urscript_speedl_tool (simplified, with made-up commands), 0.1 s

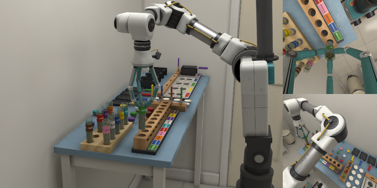R 2 430 1301, 0 100 1, 24 1 -97, 22, tips 0 -17 198, 15 8 199, -15 9 199. Base. Camera 1467, 0 29 96, 100 0 0

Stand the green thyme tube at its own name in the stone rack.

speedl(in_tool([0.000, 0.000, 0.000, 0.00, 0.00, 0.00]), a=5)
rq_move(245)
set_thumb([0.000, 0.000, 0.000])
set_index([0.000, 0.000, 0.000])
set_middle([0.000, 0.000, 0.000])
set_base([0.000, 0.000, 0.00])
